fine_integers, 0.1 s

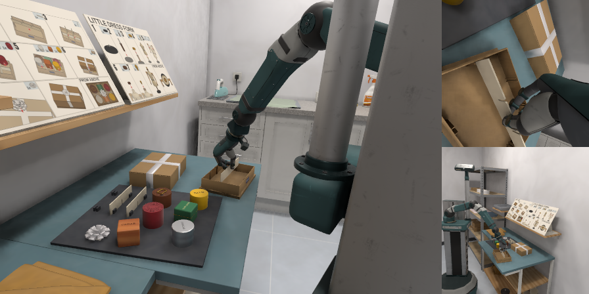R 324 617 67, 51 -7 -86, -36 89 -29, 0, tips 18 39 124, 23 52 122, 3 48 119. Base. Camera -460 66 439, 76 58 -30, 62 -78 6
32362,61655,6730,-5969,25552,-2576,0,1768,3905,12441,2252,5197,12234,281,4824,11855,0,0,0

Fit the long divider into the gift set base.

32274,61616,5811,-5847,25456,-2267,0,1821,5662,11797,2081,4274,11779,507,4236,11447,29,0,-2
